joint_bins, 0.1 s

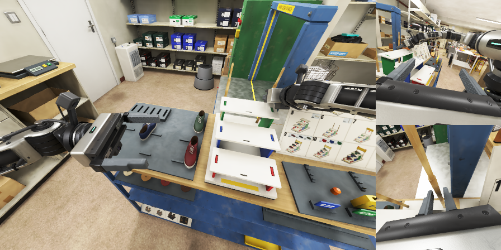R joints 98 62 -112 100 -143 41 73, 610 -339 1033, 82 -6 -57, -7 -100 0, 24. L joints 35 74 -51 130 -13 40 -97, 305 84 1127, -2 -100 3, -100 2 0, 110. Torso joints 463. Base. Camera 122 1 1340, 72 0 -69, 1 -100 0

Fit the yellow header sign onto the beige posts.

130 132 129 134 129 131 127 56 128 128 128 128 128 128 128 255 128 128 128 128
